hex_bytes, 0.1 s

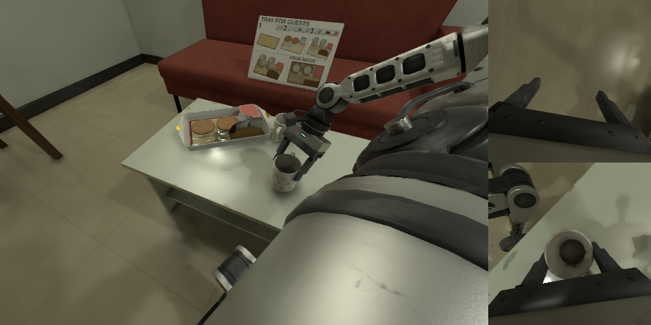R 123 408 349, -39 88 -25, -54 0 84, 76. L -703 291 -344, -23 97 12, 42 -1 91, 107. Base. Head -45 48. Camera 500, 0 74 67, 100 0 0

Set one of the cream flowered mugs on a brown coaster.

89583B7027E57FD83263D800800800800800800081800800800800800
